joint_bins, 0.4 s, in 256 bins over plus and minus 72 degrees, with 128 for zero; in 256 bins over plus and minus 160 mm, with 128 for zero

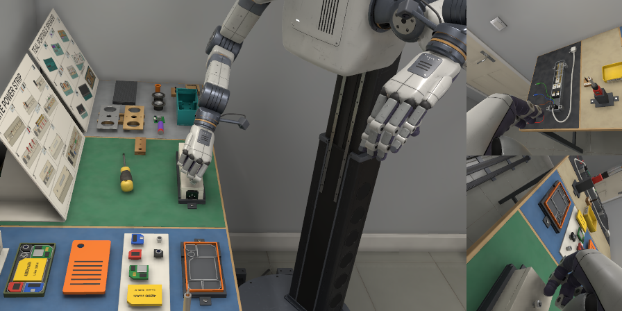R joints -5 37 -43 117 6 -47 -9, 376 -127 53, 31 -20 -93, 53 85 0, 10, tips 17 29 107, 18 65 108, 6 43 74, -10 40 66, -22 39 60. L joints -9 75 41 120 78 -89 19, 428 455 466, 0 0 -100, -100 0 0, 96, tips 15 12 123, 21 -106 124, 4 -106 125, -13 -107 122, -28 -104 102. Torso joints 879. Base. Camera 1131 881 846, -58 -65 -49, -78 62 10

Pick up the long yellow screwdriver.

139 134 126 124 161 127 124 28 128 128 128 128 128 128 128 128 128 128 128 128 128 128 128 128 128 128 128 128 128 128 255 128 128 128 128 128 128 128 128 128 128 128 128 128 128 128 128 128 128 128
